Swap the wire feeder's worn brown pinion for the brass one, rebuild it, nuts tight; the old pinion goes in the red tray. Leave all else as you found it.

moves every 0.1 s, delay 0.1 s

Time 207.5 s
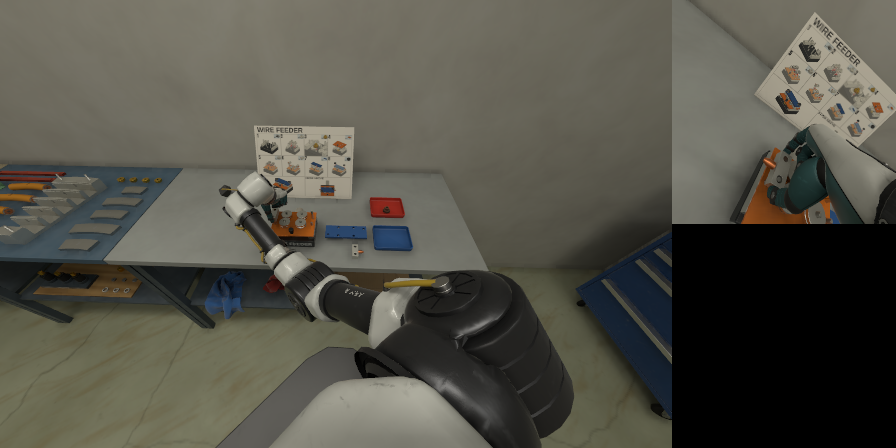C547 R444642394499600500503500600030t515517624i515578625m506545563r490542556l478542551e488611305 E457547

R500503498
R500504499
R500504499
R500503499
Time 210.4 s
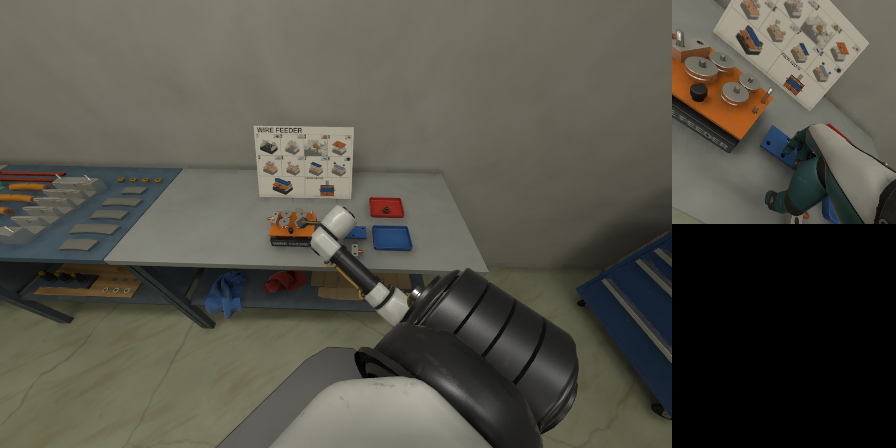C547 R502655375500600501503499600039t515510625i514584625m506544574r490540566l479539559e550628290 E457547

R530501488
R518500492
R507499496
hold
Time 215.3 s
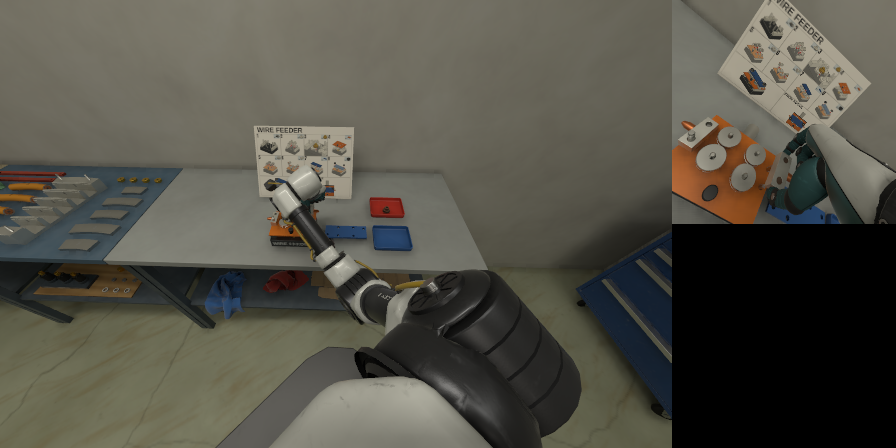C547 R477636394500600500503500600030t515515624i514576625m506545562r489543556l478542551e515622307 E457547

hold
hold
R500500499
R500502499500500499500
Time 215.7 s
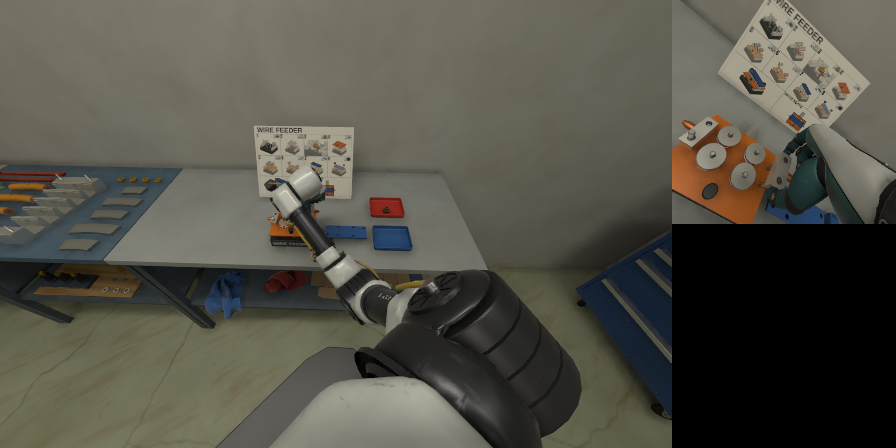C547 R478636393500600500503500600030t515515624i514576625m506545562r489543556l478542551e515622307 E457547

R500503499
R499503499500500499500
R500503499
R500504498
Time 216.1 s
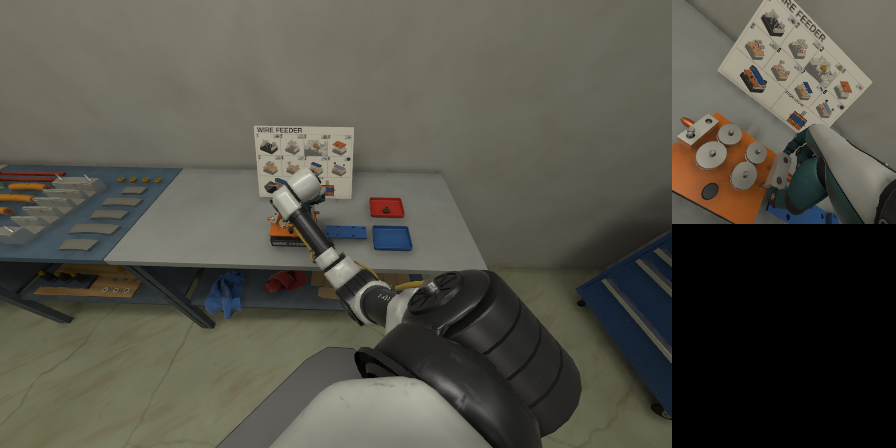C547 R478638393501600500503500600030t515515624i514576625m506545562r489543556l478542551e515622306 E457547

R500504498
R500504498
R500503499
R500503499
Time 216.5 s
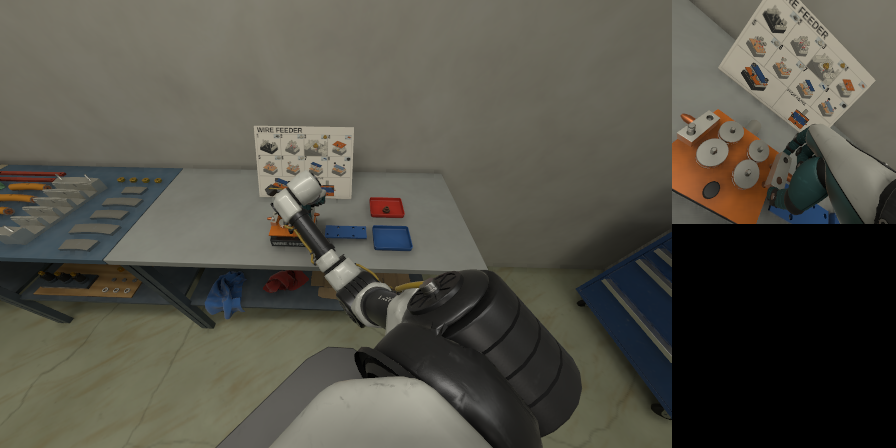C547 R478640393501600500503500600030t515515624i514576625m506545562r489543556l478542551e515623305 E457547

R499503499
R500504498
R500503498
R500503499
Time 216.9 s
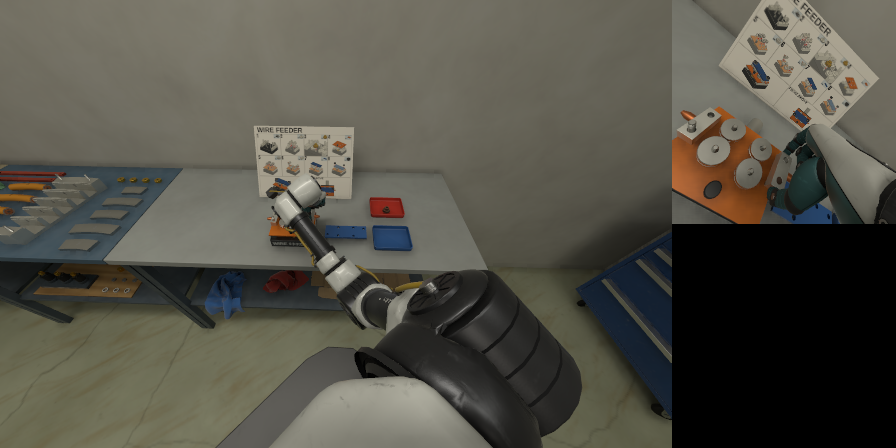C547 R478643393501600500503500600030t515515624i514576625m506545562r489543556l478542551e515623305 E457547

R500504499
R500504498
R500503498
R500503499
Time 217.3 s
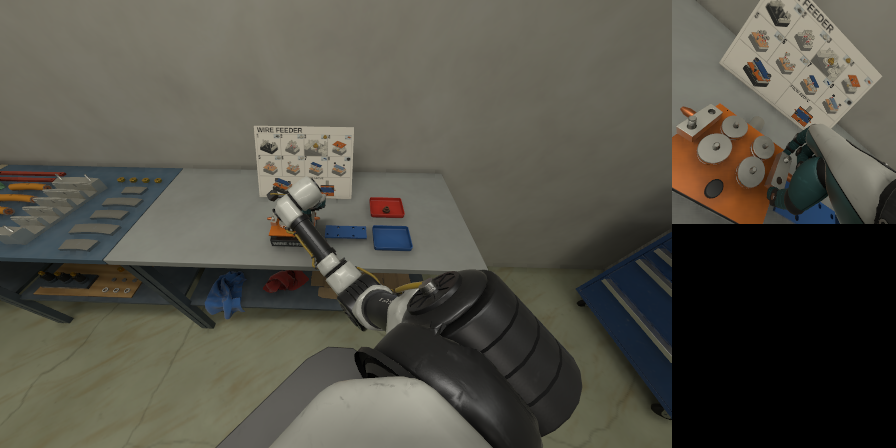C547 R478645393501600500503500600030t515515624i514576625m506545562r489543556l478542551e516624304 E457547

R500504499
R500504498
R500502498
hold
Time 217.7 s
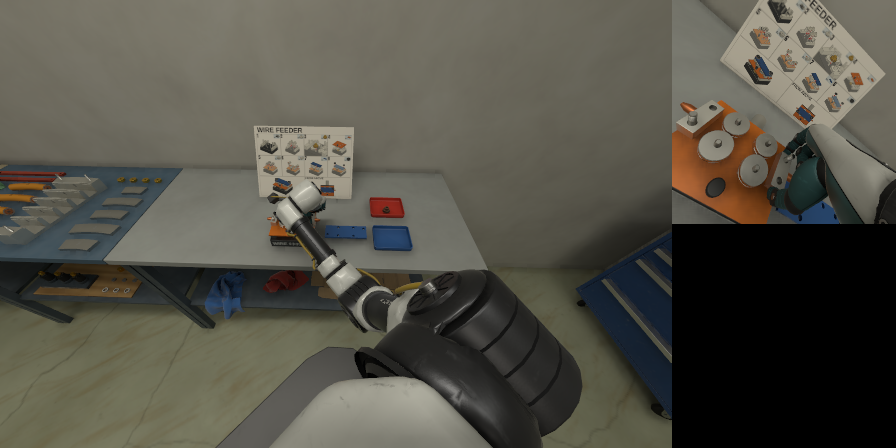C547 R478647393501600500503500600030t515515624i514576625m506545562r489543556l478542551e516624303 E457547

hold
Rt500511499i502489499
R500497499t500499500i500499500
Rt500498500i500502500
R501496499t500496500i499504500
R508496498t500492500i500510500m500499503r500499502l500499501
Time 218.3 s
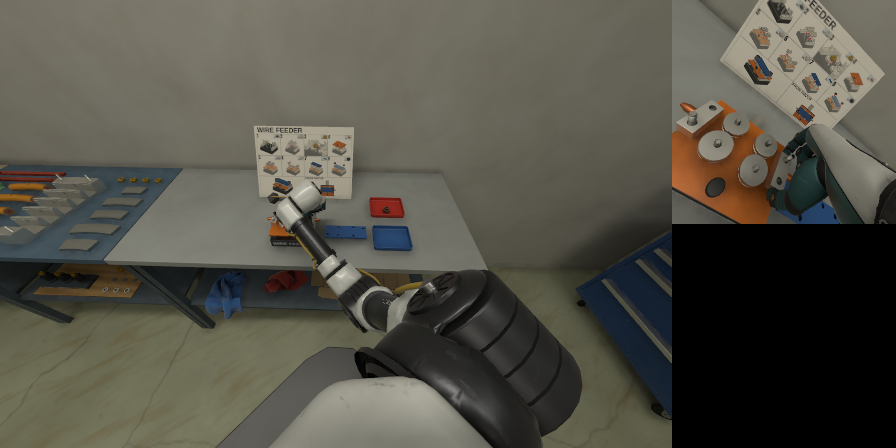C547 R478647393501600500503500600033t515513624i514578626m506545562r489543556l478542551e516624303 E457547

R519499497m500499506r501497503l501498505
R537508496t500496500i501505500r500499505l500499503
R551517495500501501500m500500506r500499503l501499505
R557518494t500501500m500500506r500500502l501499504
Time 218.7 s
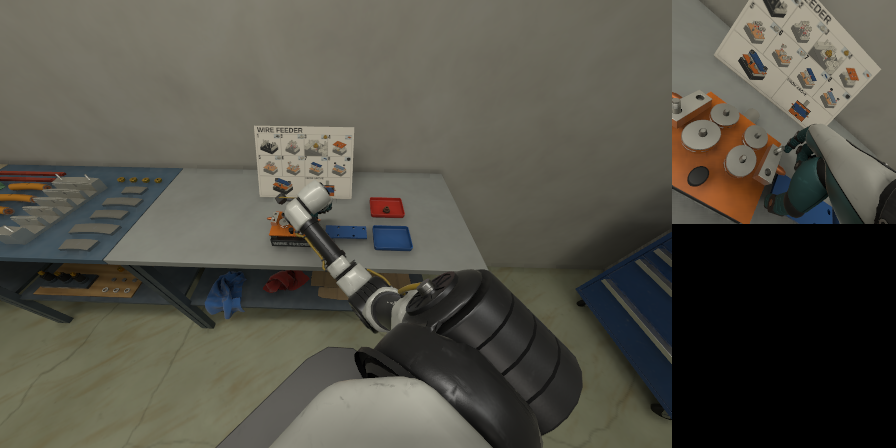C547 R486648393501600500503500600045t515506624i515587626m506544567r490541559l478540554e525625303 E457547

R554514494m500500505r500500502
R538506496i500499500r500500502l500499502
R523501497r500500502
R509499498r500500502l500500501
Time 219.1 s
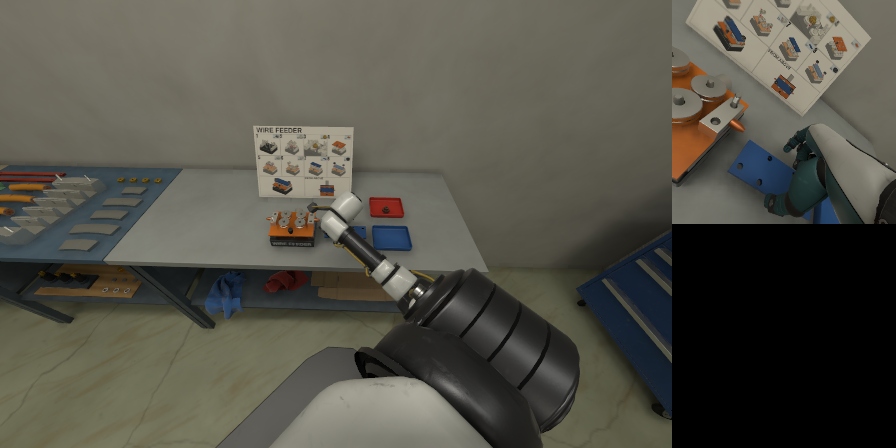C547 R506655391500600500504500600044t515507624i515587626m506544574r490541562l479539558e551623302 E457547

R503499499r500500502
Rr500500502
hold
hold
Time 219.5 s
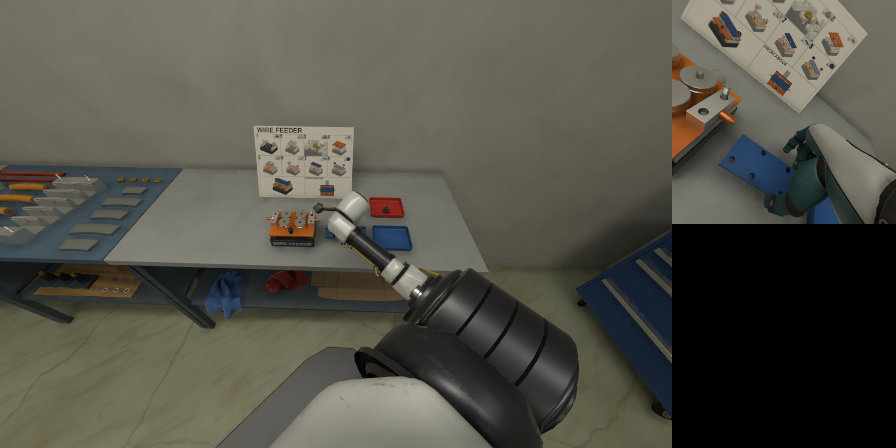C547 R509655391500600500504500600043t515507624i515587626m506544574r490541565l478539559e555621302 E457547

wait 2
Rt500498500i501503500m500500504
Rt500492500i503509500m499503522
Rt500486500i506515500m498525543
Rt500484499i506515499m499549543
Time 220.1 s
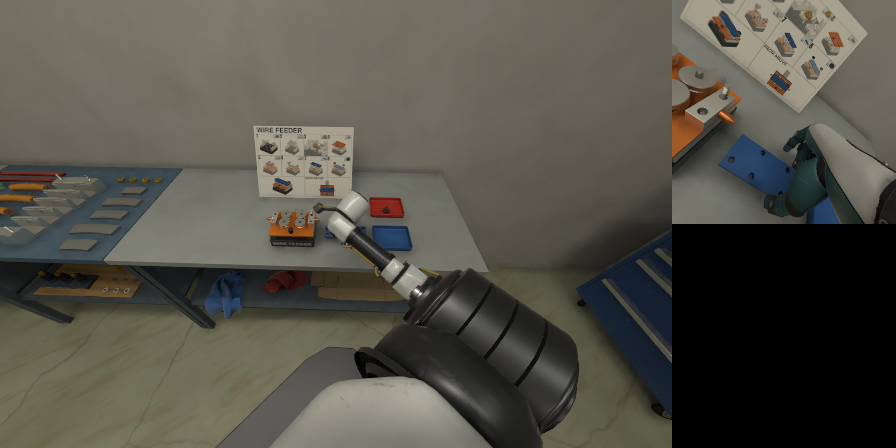C547 R509655391500600500504500600048t515504625i516591626m506543582r490541565l478539559e555621302 E457547

Rt500489498i506509498m501556526
Ri503504499m502535507
Rm501518500
hold
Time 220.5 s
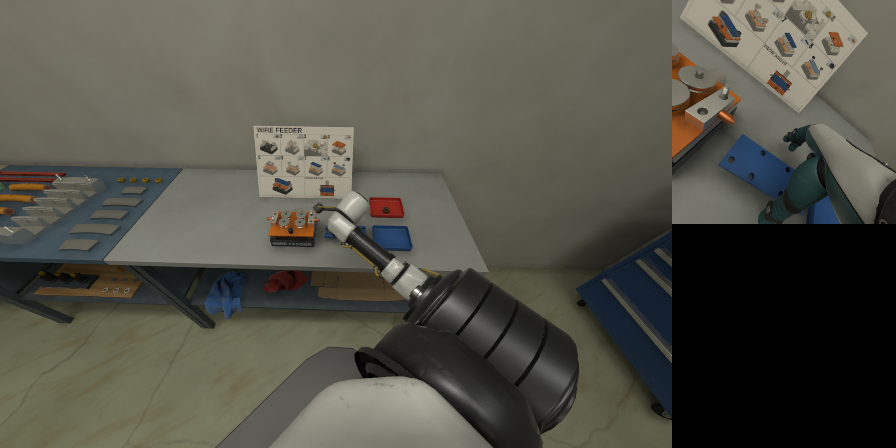C547 R509655391500600500504500600096t515488623i524606624m506600626r490541565l478539559e555621302 E457547

Rm500503500
hold
R499499499t500511501i500495501m500494500
R499503499t500517501i500488501m500488500
R499507499t500515501i500486501m500488500
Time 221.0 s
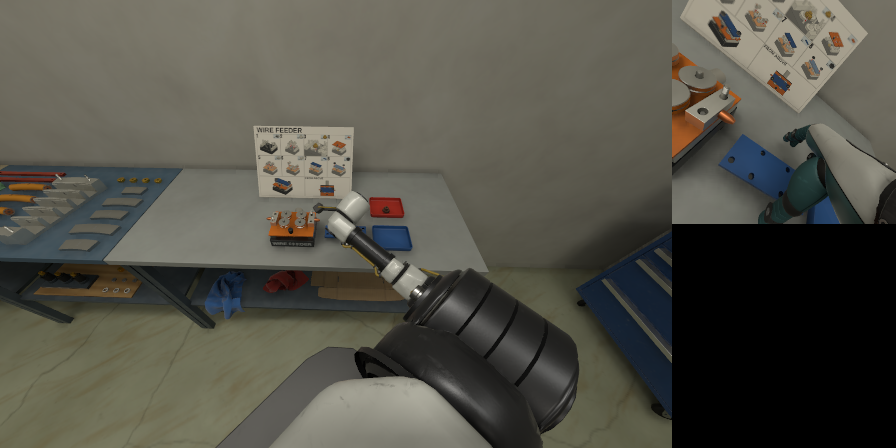C547 R509655391500600500504500600096t515491623i524604625m506605625r490541565l478539559e555621302 E457547

R500512499t500506500i500488500m500488500
R500515499t500504500i500499500m500499500
R499512499t500512500i500498500m500496500r500500499l501500499
R499508499t500504500m500498500r500500501l501500500
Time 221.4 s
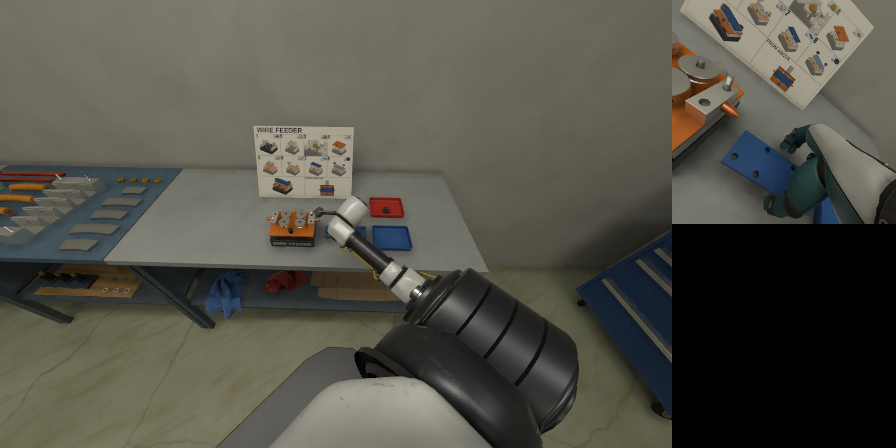C547 R509660391500600500504500600070t515505624i523590626m506591625r490541565l478539559e554623300 E457547

Rt501509500i500494500m500493500r500500499l500500499
Rt500495500i500497500m500497500r500500501l500500501
Ri500499500
Rt500494500
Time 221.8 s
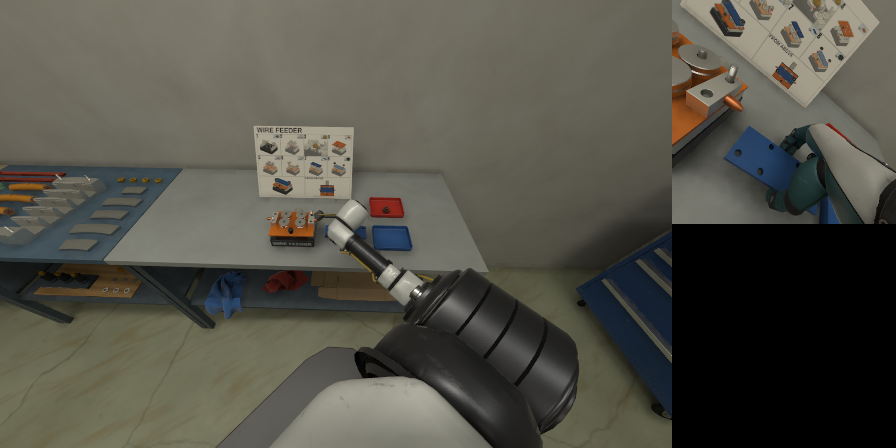C547 R509662391500600500504500600059t515512624i523586626m506586625r490540565l479539559e553623299 E457547

Rt500498500
hold
hold
R499499500
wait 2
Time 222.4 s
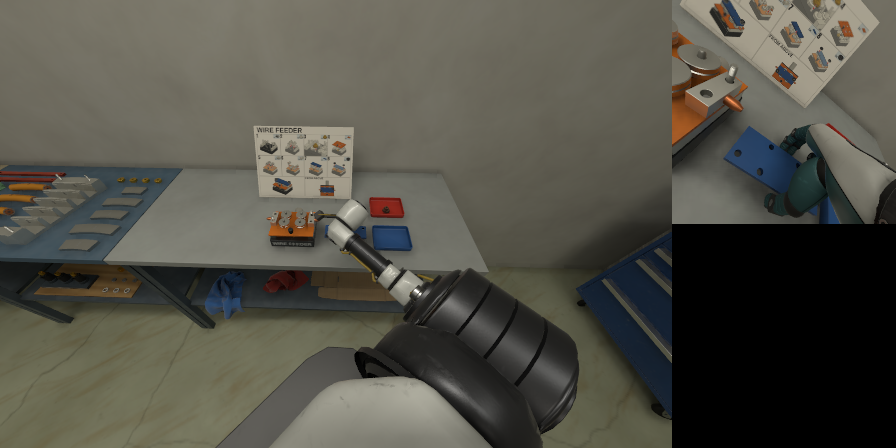C547 R509662391500600500504500600065t515507624i524587626m506586625r490540566l479539560e553623299 E457547

hold
Rt500512500i500489500m500489500
Rt500504500i500499500m500498500l500500499
Rt501511499i500496499m500495499r500500498l500500498
Rt501518498i499494499m500493498r500500497l501500497
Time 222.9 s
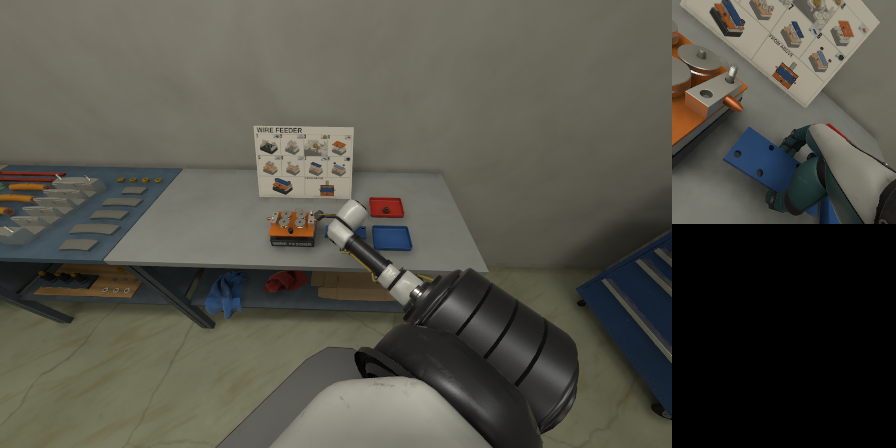C547 R509662391500600500504500600057t515511625i524583626m506582626r490540566l479539559e553624299 E457547

Rt501522497i499490499m500490498r500500497
Rt501520497m500490498r500500497l501501497
R499494499t501523496i499487499m500486498r500500497
R499487499r500500497l500500498
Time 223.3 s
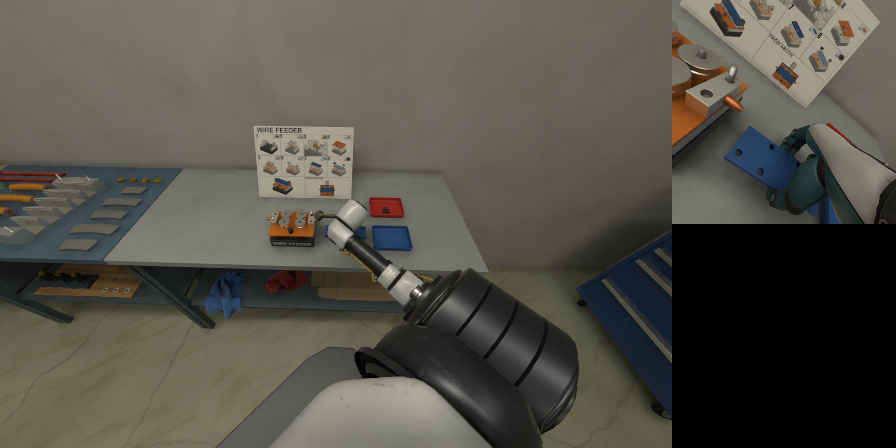C547 R509662391500600500504500600053t515514624i523582625m506582625r490540562l479540556e553624299 E457547

R500476500r500500497l500500498
R500464500
R498456499i500488499r500501497l500501498
R494454499
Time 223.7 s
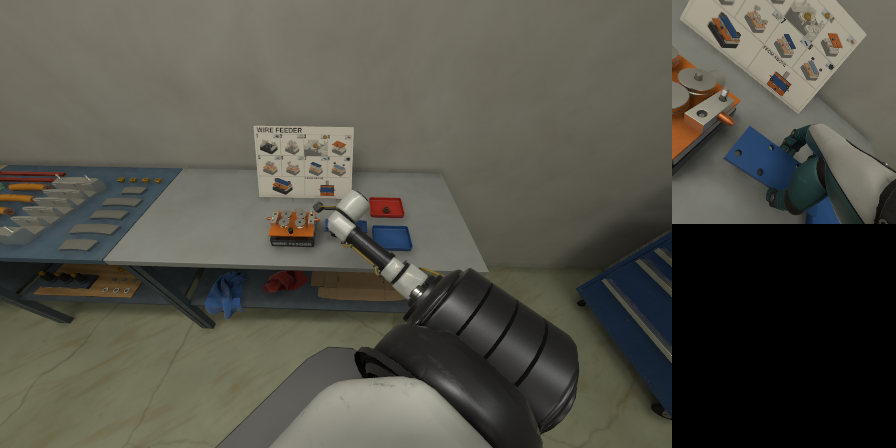C547 R509652391500600500504500600052t515514625i523581625m506581626r490540559l479540553e555621302 E457547

R484458500
R470466501r499501499l500501498
R456479502
R444489502
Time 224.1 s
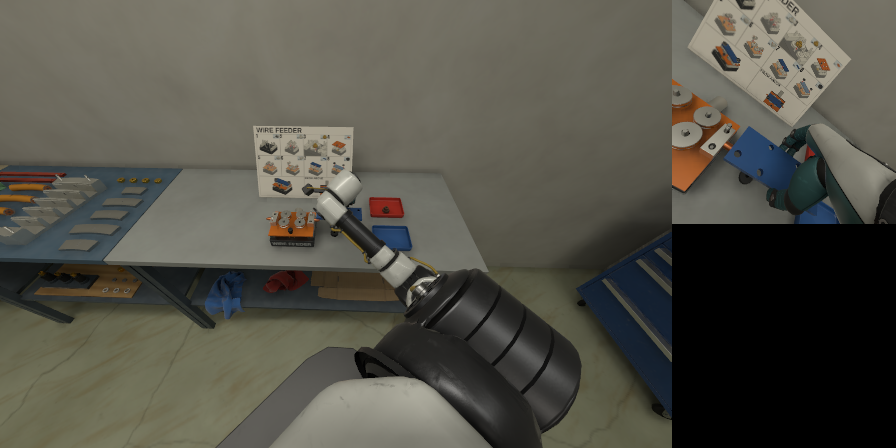C547 R500637392500600500504500600052t515514625i524581625m506581626r490542557l478541551e548620308 E457547

R440496502r500501499
R438498502
R442499502
R449501501
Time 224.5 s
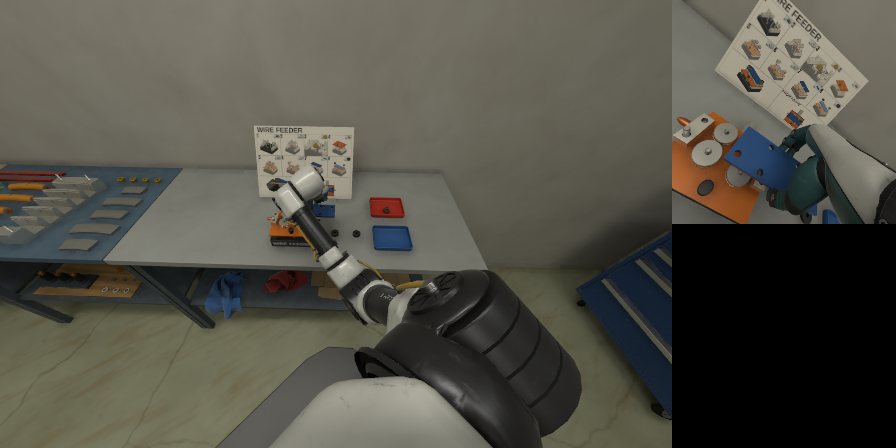C547 R476636393500600500504500600052t515514625i524581626m506581626r490543556l478542551e517622307 E457547

R461502500
R473504500
R485503500
hold
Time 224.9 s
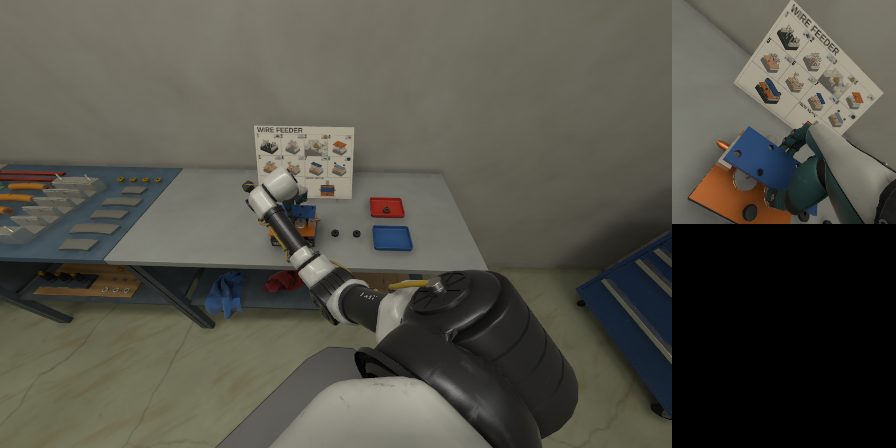C547 R462638394501600500504500600052t515514625i524581626m506581626r490543556l478542551e501618305 E457547

hold
R500498498
hold
hold
hold
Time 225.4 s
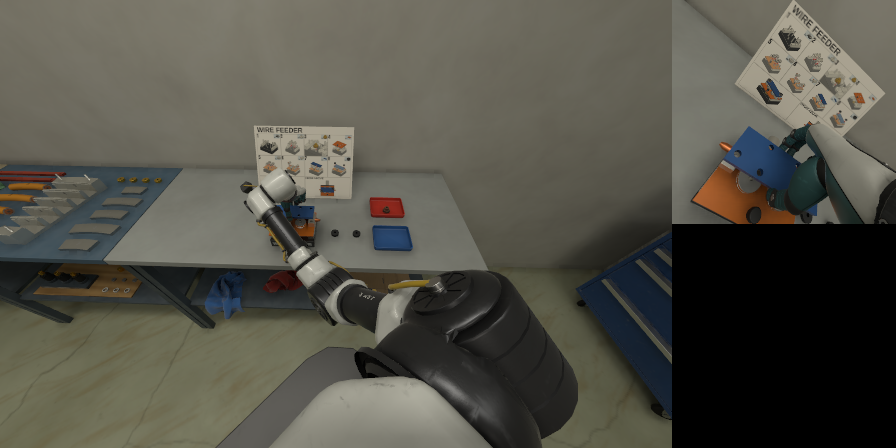C547 R461638394500600500504500600052t515514625i524581626m506581626r490543556l478542551e499618305 E457547

hold
R501497498
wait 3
R500499498
R500501499
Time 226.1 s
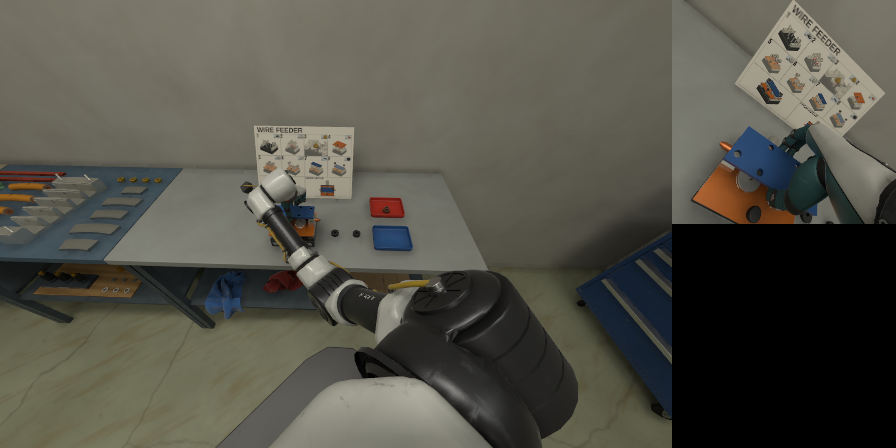C547 R461638394500600500504500600052t515514625i524581625m506581626r490543556l478542551e500618305 E457547

R500503499t502524496
R501503499
R501503498
R500502498
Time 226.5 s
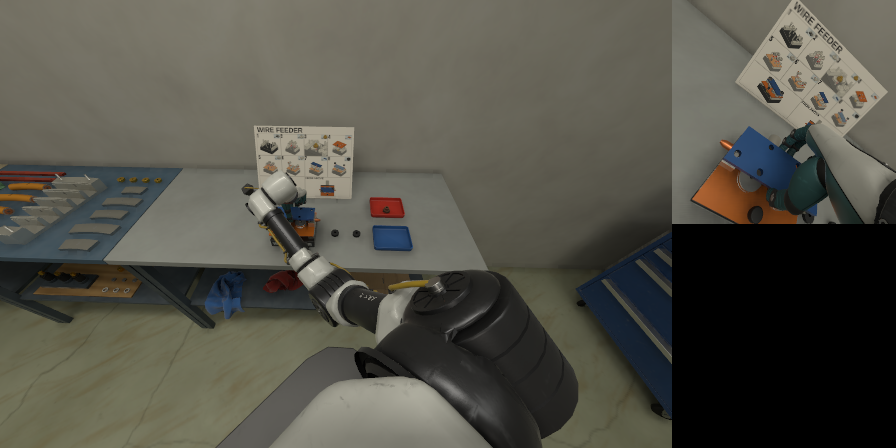C547 R461640394500600500504500600052t515514625i524581625m506581626r490543556l478542551e500618304 E457547

R500502498
R500502499
R500503499
R500503499
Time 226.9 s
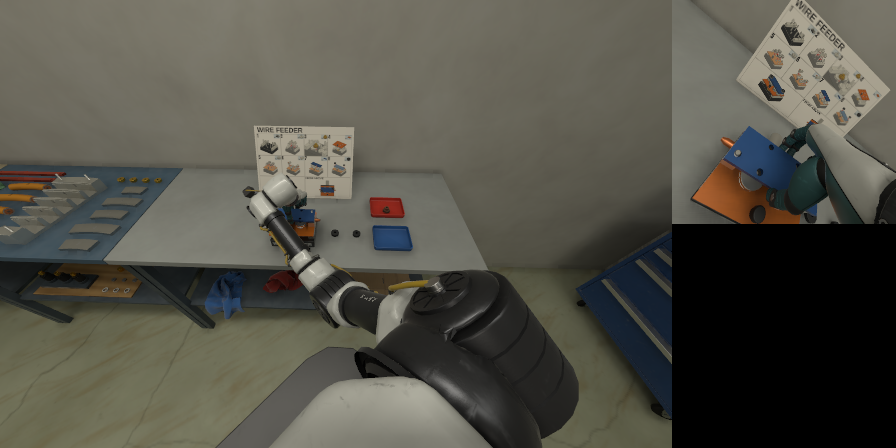C547 R461642394500600500504500600052t515514625i524581626m506581626r490543556l478542551e500619304 E457547

R500503498
R500503498
hold
R500497498
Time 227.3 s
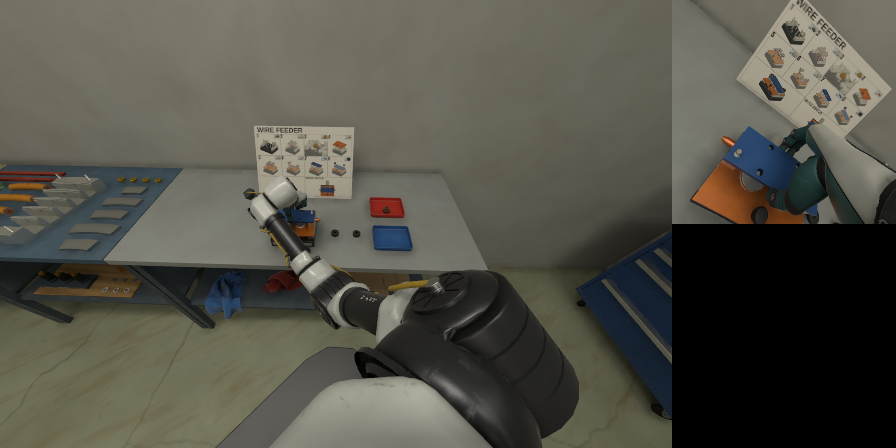C547 R461644394500600501504499600052t515513625i524581626m506581625r490543556l478542551e501619304 E457547

hold
hold
hold
hold
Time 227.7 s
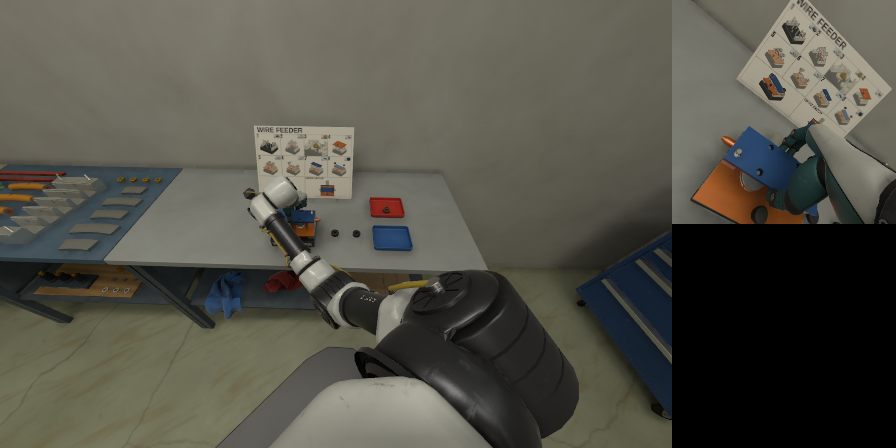C547 R461644394500600500504500600052t515513625i524581626m506581626r490543556l478542551e501619304 E457547

hold
hold
R500499499
R500500500
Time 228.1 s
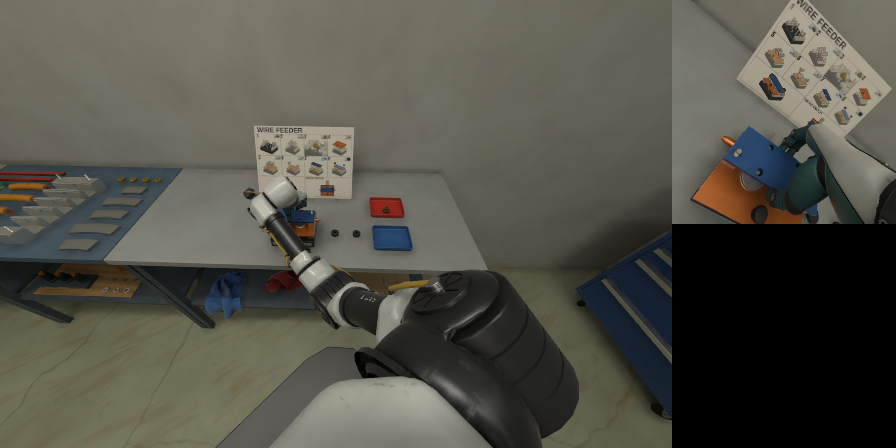C547 R461643394500600500504500600052t515513625i524581626m506581626r490543556l478542551e501619304 E457547

R499500499500499500500
hold
R499499498500500500500
R499497498500502500500
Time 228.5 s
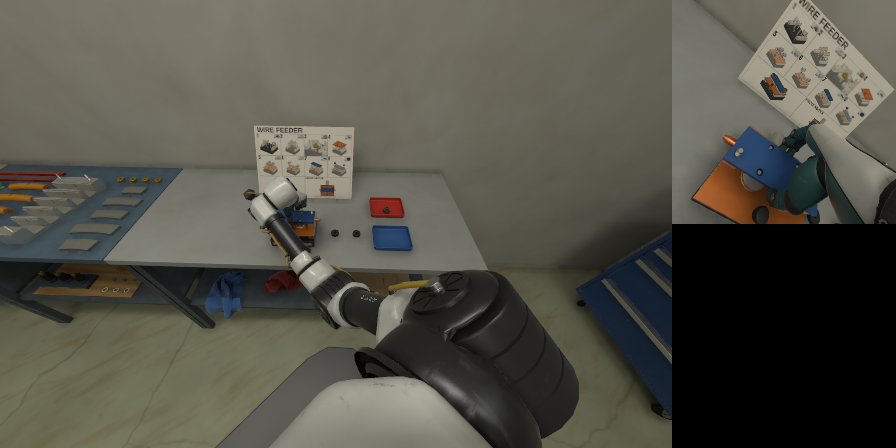C547 R461644394500600500503500600052t515513625i524581626m506581626r490543556l478542551e501619304 E457547

R500497497500501500500
hold
R502498498500499500500
hold
